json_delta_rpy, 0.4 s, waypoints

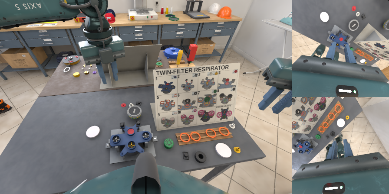R 333 -330 317, 0 0 -100, -38 -92 0, 21. L 455 121 320, 0 0 -100, 46 -89 0, 28. Base. Head 0 45. Camera 112 1 571, 71 0 -70, 0 -100 0

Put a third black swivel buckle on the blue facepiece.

{"right": {"position": {"x": -0.8, "y": -0.4, "z": 0.1}}, "left": {"position": {"x": -1.2, "y": -0.3, "z": 0.3}}, "base": {"forward": 53.7, "left": 8.7, "turn_left": -6.0}}
